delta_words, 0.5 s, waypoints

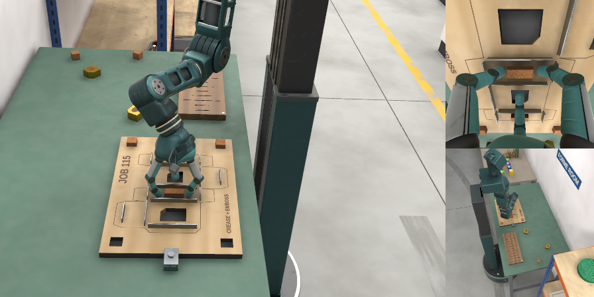R -64 822 967, 0 100 -1, -89 0 46, 63, tips 0 -39 153, 37 21 152, -32 19 153. Base. Camera 853, 4 59 81, 100 -6 0

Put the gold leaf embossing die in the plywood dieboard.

R up 28 cw 1 close 1t500500500i497498500m499501500 B500500500
